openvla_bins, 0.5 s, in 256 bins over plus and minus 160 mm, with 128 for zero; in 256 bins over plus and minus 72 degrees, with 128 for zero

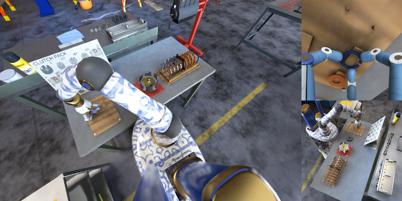R -414 87 711, -1 48 88, -81 51 -28, 36, tips 0 -28 133, 22 13 133, -21 12 133. Base. Camera 688, 0 -47 -88

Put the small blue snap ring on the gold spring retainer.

137 98 81 128 128 128 38 128 128 128 127 127 128 129 128 128 128 128 128
